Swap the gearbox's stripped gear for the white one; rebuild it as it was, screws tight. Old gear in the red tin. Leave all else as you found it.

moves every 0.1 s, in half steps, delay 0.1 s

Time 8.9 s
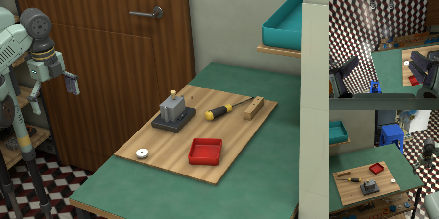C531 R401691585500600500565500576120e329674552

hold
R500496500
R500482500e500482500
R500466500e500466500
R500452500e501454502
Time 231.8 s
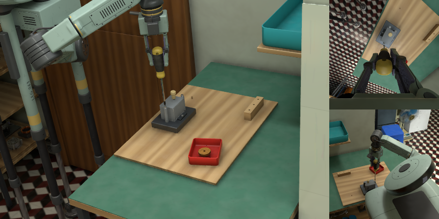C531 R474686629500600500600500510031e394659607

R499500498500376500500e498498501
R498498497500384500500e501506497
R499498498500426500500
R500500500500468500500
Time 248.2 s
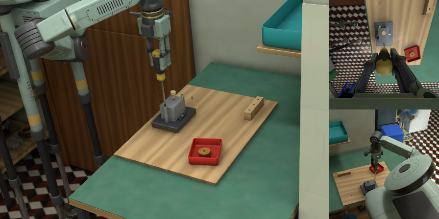C531 R475688629500600500581500441031e390652611

R500508500500552500500e503510494
R503508498501552502500
R503508496503550501500e498498501
R500508500500550500500e500510496
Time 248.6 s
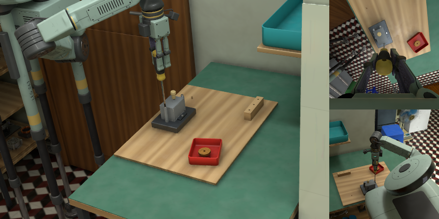C531 R475688629500600500554500416031e390652611

R500508500500550500500e498506497
R502508499500552500500e497496502
R499508498502552499500e499506498
R502508499500550500500e500510496
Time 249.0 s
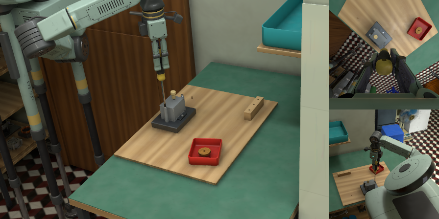C531 R475688629500600500520500402031e390651611

R498508497502550499500
R500508500500550500500e497500499
R500508500500550500500e503510494
R503508498501552502500e503502498
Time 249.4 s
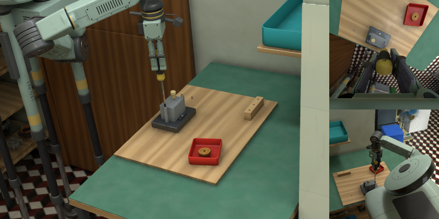C531 R475688629501600500484500401031e389651611

R502508495503552501500e497498502
R500508500500550500500e500508496
R500508500500552500500e498506497
R500508500500552500500e494496501
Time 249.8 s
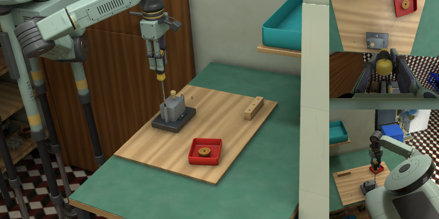C531 R475688629500600500450500414031e390652611

R498508497502552499500e496506497
R498508497502550499500e500510496
R498508497502540499500e499504498
R500508500500528500500
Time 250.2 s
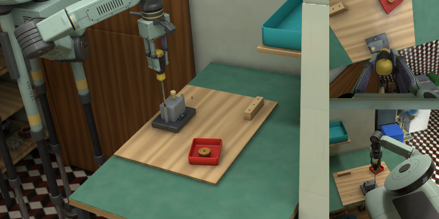C531 R475688628500600500423500437031e390652611

R500508500500520500500
R500500500500500500500
hold
hold
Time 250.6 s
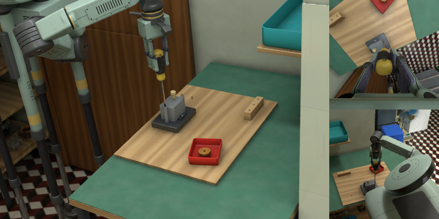C531 R475688628501600500416500446031e389651611

hold
hold
hold
R500494500
R500488500
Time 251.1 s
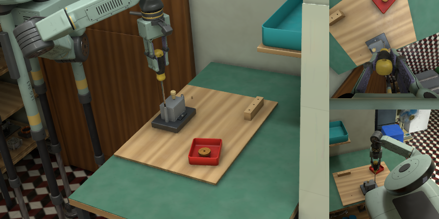C531 R475688628501600500417501445031e389651611

R500488500
R500492500500492500500
R501492502500454500500
R504486503501410502500
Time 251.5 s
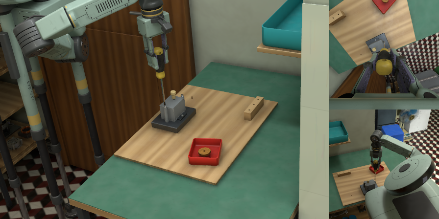C531 R475686628501600500418500443031e389651611

R502484512499388503500
R496486523498384501500e524526486
R496492530500384500500e514516492
R495494537501382502500e509500500
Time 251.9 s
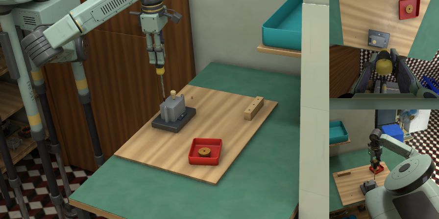C531 R475684631500600500475500403031e395657608

R503498542501382502500e518502499
R506498544500382500500e522498502
R509498541502384499500e526500502
R514498542501384502500e530502501
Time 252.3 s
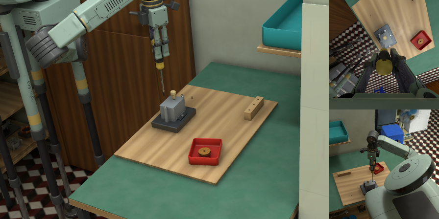C531 R475683639500600500557500418031e398658608

R520498537501384502500e534498504
R524498530500384500500e540504503
R521498521502384499500e531502503
R517502514502384499500e521500504
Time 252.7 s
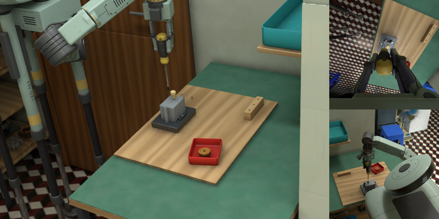C531 R479682647500600500599500487031e406658608

R512508509500384500500e513506499
R503512505499382498500e503506498
R500512500500384500500e495500498
R498512497500392500500e495502498
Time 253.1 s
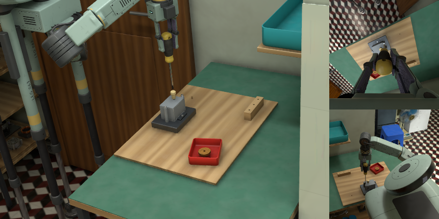C531 R481684649500600500576500565031e409659608

R501508497500428500500e499504498
R502504499500472500500e499502498
hold
hold
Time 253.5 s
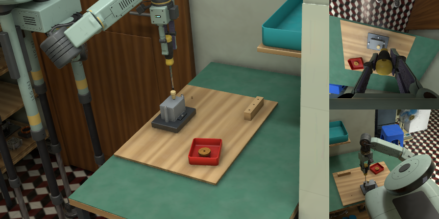C531 R481686648500600500533500594031e408659608

R497504499
R497506499
R499508498
R500508500500508500500
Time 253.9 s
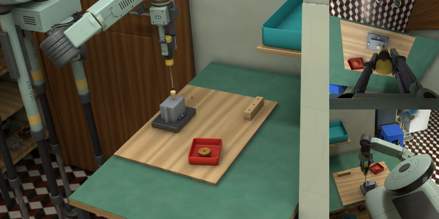C531 R481686648500600500533500594031e408659608

R501508502500548500500
R501506502500592500500
R501506502500614500500
R501508502500620500500e479468516
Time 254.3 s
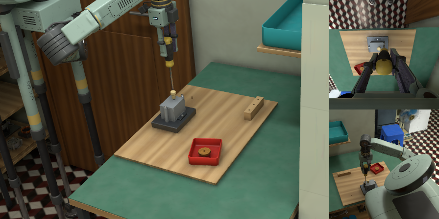C531 R481687648500600500562500578031e405656609

R501508502500620500500e496492505
R503508501500622500500e504502500
R503510501500622500500e505506497
R503508501500622500500e501500502
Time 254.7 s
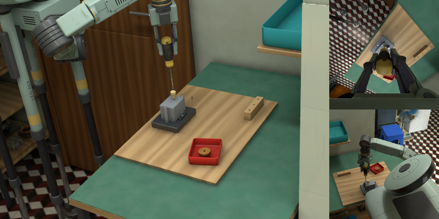C531 R481687649500600500600500504031e403651611

R502508499500622500500e500500500
R505508497501624502500e505506497
R505506497501622502500e503506496
R502506499500624500500e498498501
